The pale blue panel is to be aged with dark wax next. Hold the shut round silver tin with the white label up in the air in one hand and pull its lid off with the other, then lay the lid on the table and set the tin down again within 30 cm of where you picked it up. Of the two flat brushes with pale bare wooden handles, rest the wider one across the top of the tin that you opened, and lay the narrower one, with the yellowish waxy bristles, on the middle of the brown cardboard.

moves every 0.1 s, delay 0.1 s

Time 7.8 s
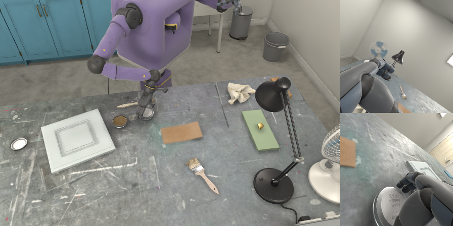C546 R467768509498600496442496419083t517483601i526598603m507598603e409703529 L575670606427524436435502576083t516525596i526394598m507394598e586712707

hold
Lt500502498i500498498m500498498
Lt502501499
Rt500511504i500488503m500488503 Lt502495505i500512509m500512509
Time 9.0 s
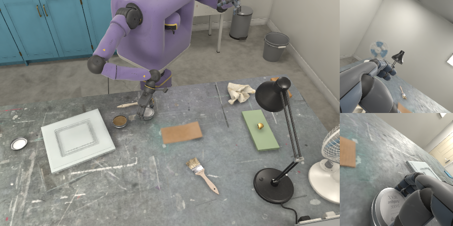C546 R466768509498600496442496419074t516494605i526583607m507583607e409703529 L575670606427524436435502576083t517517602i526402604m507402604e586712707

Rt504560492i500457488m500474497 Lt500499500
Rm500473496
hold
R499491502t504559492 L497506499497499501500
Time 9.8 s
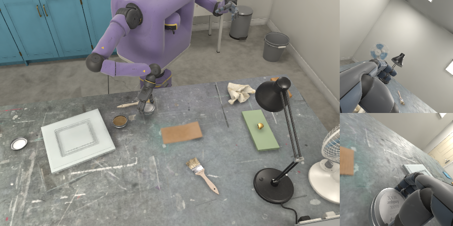C546 R467759510499600497442497419074t516493605i526583607m507583607e408699528 L573677604429516431431506572083t517515602i526405605m507405605e581720709

R524475520506491492500 L486543489484492506500
R529483523508489488500 L487543488484493506500
R534484527509488487500e510507498 L487543488484493506500
R532485526508490489500e512509497 L488538490486493505500
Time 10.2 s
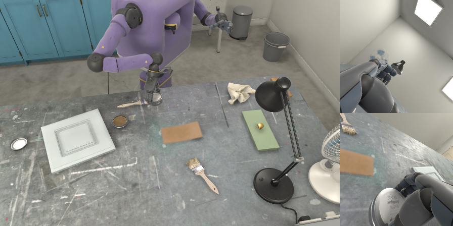C546 R480747520513599508454513412074t516493605i526582607m507583607e410698527 L567698597438490422422516560083t517515602i526405605m507405605e563739710

R524488520506492492500 L491527492490495504500
R518491515504494494500 L494520495493496503500
R516492513503495495500 L496518497494496503500
R516492514504495495500 L495519496493496503500
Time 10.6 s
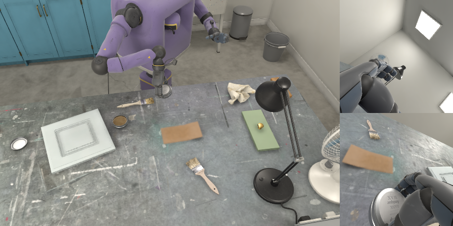C546 R491743528522596518467524409074t516493605i526582607m507583607e415702526 L563710594445476420416520551083t517515602i526405605m507405605e562739712

R523489519506493492500 L493525493491495503500
R533485525507490489500 L490533490488494504500
R538484529508488488500 L488535490487494505500
R539483530509488487500 L489532491488495505500
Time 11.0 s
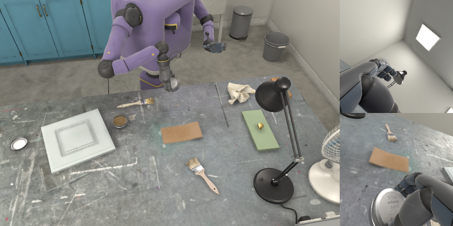C546 R501739535530591527479534408074t516493605i526582607m507583607e421707526 L561720591452464420412522543083t517515602i526405605m507405605e562740707

R538483530509488487500 L491525493491495504500
R538483530509488487500 L493519495493496503500
R538484530509488488500 L496512498495498501500
R539484530509489488500 L498504500
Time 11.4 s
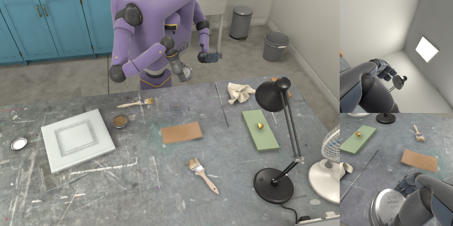C546 R520731550540578548507549413074t516493605i526582607m507583607e433715528 L557733587461449424408522533083t517515602i526405605m507405605e555745697

R538484530508489487500e530511506
R537484529508489487500
R533486526508490489500t505561492m500475497
R529488522507491491500
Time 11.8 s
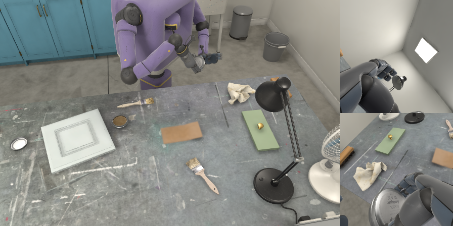C546 R537725563543564564530556423074t516493605i526582607m507583607e447721530 L556733587460448424408523532083t517515602i526405605m507405605e554745696

R524489518505493492500
R518491515504494493500
R510494510
R503497504
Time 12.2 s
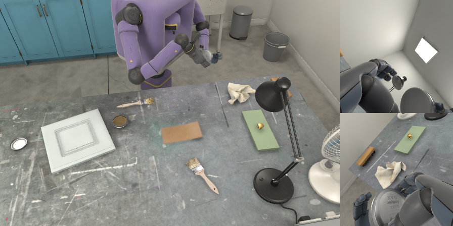C546 R546721570543555572543558431074t516493605i526583607m507583607e455724534 L557733587461448424408523532083t517515602i526405605m507405605e554745696

hold
R499499500
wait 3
L499498502
hold
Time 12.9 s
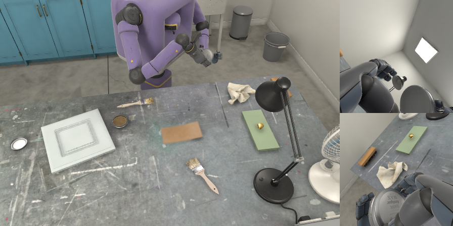C546 R547721570543554573544558431074t516493605i526583607m507583607e457724534 L557733587461448424408523532083t517515602i526405605m507405605e554745696

L499498501
hold
Rt505560492
L498496498
L493489490500499501500
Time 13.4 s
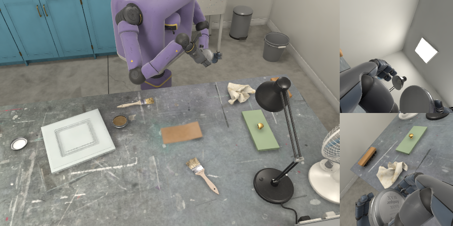C546 R547721570543554573544558431074t516493605i526583607m507583607e456724534 L556733587461448424408523532083t517515602i526405605m507405605e554745696

L488484483
L486483481
L489485483
L492488487
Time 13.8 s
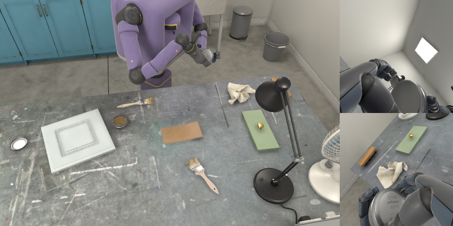C546 R547721570543554573544558431074t517493605i526583607m507583607e456724534 L552727580462448424408522531083t517515602i526405605m507405605e551747691

L494492492
L497496497
hold
hold
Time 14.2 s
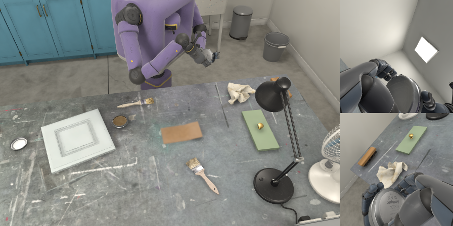C546 R547721570543554573544558431074t517493605i526583607m507583607e456724534 L550724576462448424408522531083t517515602i526405605m507405605e550747687

Lt500499501i500504502m500504502
Lt500490504i500512502m500512502
Li500512501m500512501
Lt500489502i500513500m500513500
Lt500495501i500505500m500505500
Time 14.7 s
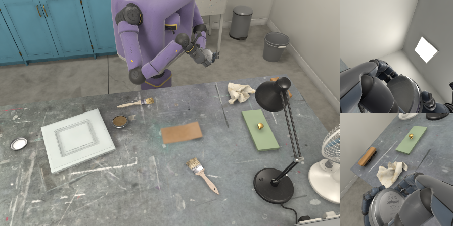C546 R547721570543554573544558431074t517493605i526583607m507583607e456724534 L550724576462448424408522531077t517508605i526415606m507415606e550747687

Lt500506498i500501500m500500501
Lt500489502i500512500m500506500
Lt501465502i500527497m500515500
Lt503444494i500540490m500522498
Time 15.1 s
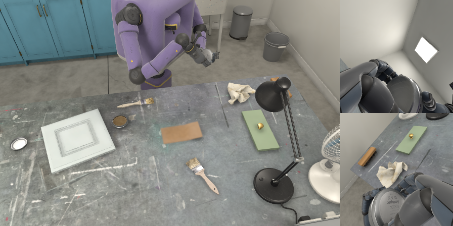C546 R547721570543554573544558431074t517493605i526583607m507583607e456724534 L550724576462448423408522531075t517508605i526418607m507418607e550747687

Lm500522498
Lt503442492i500543487m500527496
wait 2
R497496498
R495493494
R493491489
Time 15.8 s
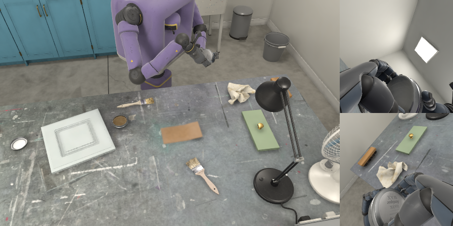C546 R547721570543554573544558432073t517493606i526582607m507582607e456724534 L550724576462448424408522532070t517504606i526419607m507419607e550747687

R492489486
R490488490t503533479i500462483m500476494 L501499500500500500500
R490486488t496474504i500503503m500503503 L501500499
R490487485t498461505i500520504m500520504
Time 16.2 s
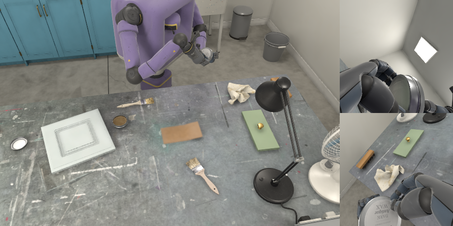C546 R544717564543554573544558431000t519547601i526553602m507553602e453721531 L550725576461448424408522532070t518506606i526420607m507420607e550747687

R492490488t499458505i500529504m500528504 Lt501441492m500525496
Ri500522501m500522501
R499498500
hold
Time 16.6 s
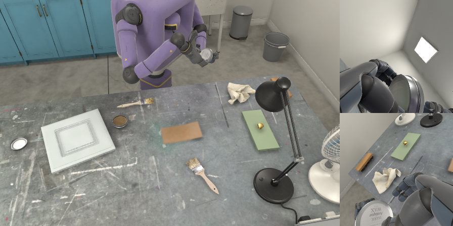C546 R541713559543554573544558431053t517506606i526575607m507575607e450718529 L550725576461448424408522532070t517506606i526420607m507420607e550747687

hold
R501499497t500493500i500506500m500506500 L500498497502499499500
R503498493t500485497i500518497m500518497 L501497493505497499500
R504498490t500484495 L502496490508496498500
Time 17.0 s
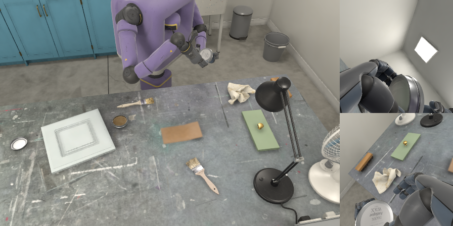C546 R541713558543554573544558431065t517500606i526580606m507580606e450718529 L550725575462449423408522532070t517506606i526420607m507420607e550747687

R505498488t500489496 L502496489509496498500
R505498487 L502496487510495498500
R504498489 L502496486510495498500
R503499491 L501496488509495498500
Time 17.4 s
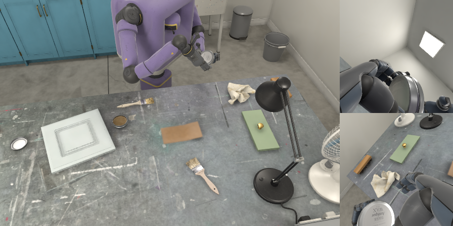C546 R544713553543554573544558432083t517485602i526597604m507597604e450717529 L551724570466461415406521528070t517506606i526420607m507420607e545749685

R503499493499500500500 L501496490508496498500
L501496491507497498500
R500498500 L501497493505497499500
L501498497503498500500
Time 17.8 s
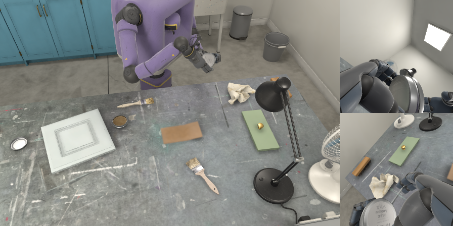C546 R545713549542554573544558431083t517484601i526597603m507597603e451716528 L552723564469473409405520526070t517506606i526420607m507420607e534751681

hold
R500499502 L500498502
hold
hold
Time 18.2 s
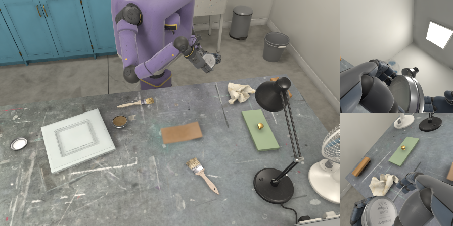C546 R545713549542554573544557431083t517484601i526597603m507597603e451716528 L553723563471476407405519525070t517506606i526420607m507420607e530752679

hold
hold
R500499503
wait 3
R503502509
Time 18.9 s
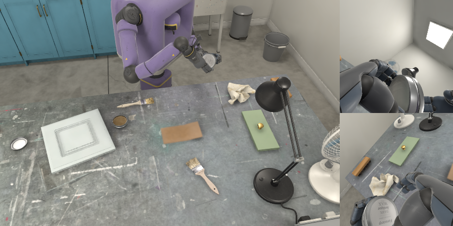C546 R545713550543554573544557431083t517484601i526597603m507597603e451717528 L552723563471476407405519525070t517506606i526420607m507420607e530752679

R507507516
R508509519
R508508517
R506507514
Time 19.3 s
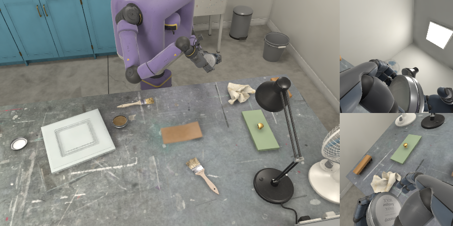C546 R547716554542554573544558431083t517484601i526597603m507597603e454719530 L553723563471475407405519525070t517506606i526420607m507420607e530752679

R504505510
R502502506
hold
hold
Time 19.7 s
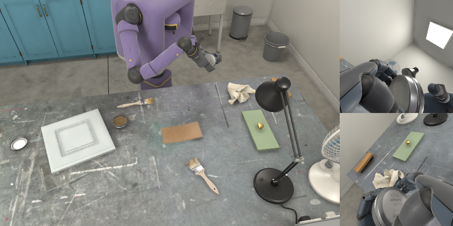C546 R550719558542554573544557431083t517484601i526597603m507597603e456721532 L553723563471475407405519525070t517506606i526420607m507420607e530752679

hold
Rt500510504i500489503m500489503
Rt500511504
Ri500490503m500490503
Rt500506502i500497501m500497501
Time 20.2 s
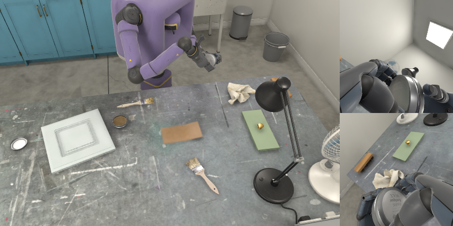C546 R550719558543554572544557431082t517492605i526589606m507589606e456721532 L552723563471475408405519525070t517506606i526420607m507420607e530752679

R499498503t500504501
Rt500501500i500492501m500495501
Rt501523501i500475500m500486501
Rt502544496i500461495m500477500
Rt503551492i500457492m500476499
Rt503553492i500454489m500471497
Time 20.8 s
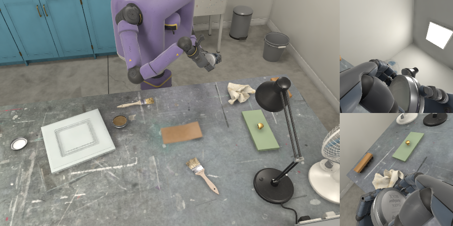C546 R550719558543554572544557431075t517497606i526587607m507587607e456721532 L552723563471475408405519525070t517506606i526420607m507420607e530752680

Rt503556491
hold
Ri500455489m500472497 Lt502442493
hold
hold
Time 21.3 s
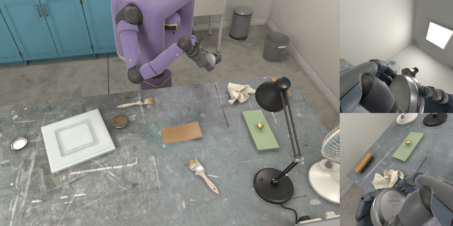C546 R550719558543554572544557431074t517497606i526586606m507586606e455721532 L552723563471475408405519525070t517506606i526420607m507420607e530752680

L500498501
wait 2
L499499501
Lt500464501i500527496m500515499
Lt500494501i500505500m500503500
L500499500t500502499i500498500m500498500
Lt500504498i500496500m500496500e506499499
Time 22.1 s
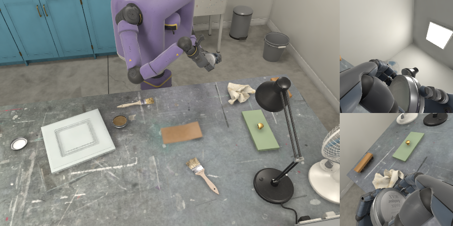C546 R550719558543554572544557431074t517496606i526585606m507586606e455721532 L552723563471475408405519525073t517508605i526420607m507420607e530752680

hold
hold
hold
hold
L499499501498501500500
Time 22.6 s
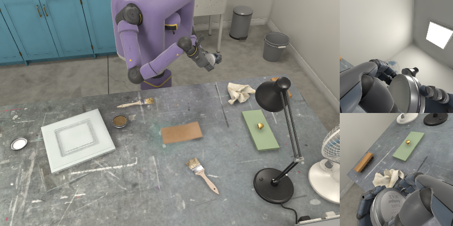C546 R550719559542554573544557431074t517496606i526585606m507585606e456721532 L553723563471475407405519525079t517511603i526416607m507416607e531752680

L498500501494503501500
L499500501491504501500
L500500502488505502500i500493500m500493500
L499500502487506502500t500499502
